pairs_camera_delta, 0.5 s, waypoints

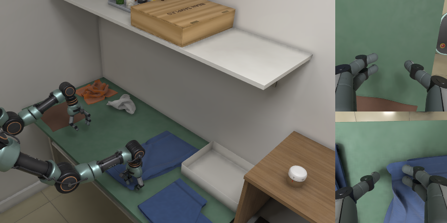R -165 355 1564, -9 78 61, -72 -48 50, 40, tips 0 -29 145, 12 28 147, -12 28 147. L -482 77 1811, 19 82 54, -71 49 -51, 47, tips 0 33 146, 12 -31 147, -12 -31 147. Base. Camera 1243, 4 -81 -58

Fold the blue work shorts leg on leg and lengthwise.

R: position x=-2 y=+19 z=+14 rotation rx=+0.1 ry=+0.0 rz=-0.1 grip=+1 thumb thumb_x=+0 thumb_y=+0 thumb_z=+0 index index_x=+0 index_y=+1 index_z=+0 middle middle_x=+0 middle_y=+0 middle_z=+0 | L: position x=+0 y=+0 z=+0 grip=+1 thumb thumb_x=+0 thumb_y=+0 thumb_z=+0 index index_x=+0 index_y=-1 index_z=+0 middle middle_x=+0 middle_y=-1 middle_z=+0 | base forward=+0 left=+0 turn_left=+0.0
